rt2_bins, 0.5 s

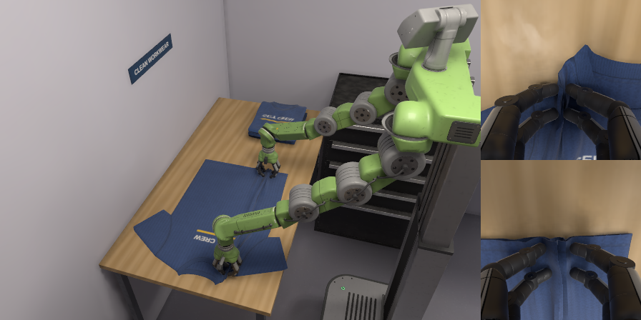R 601 -293 15, 0 0 -100, -100 0 0, 29, tips 18 -26 145, 18 19 144, -18 19 144, -18 -20 144. L 599 302 13, 1 0 -100, 100 0 1, 7, tips 18 13 143, 18 -10 142, -18 -10 143, -18 11 143. Base. Camera 200 1158 1344, 27 -72 -63, -95 -32 -4

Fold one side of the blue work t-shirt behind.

0 128 128 126 128 128 128 251 128 128 131 128 132 133 128 131 133 128 125 133 128 127 129 128 128 128 163 128 143 130 128 112 131 128 110 131 128 145 130 128 128 128
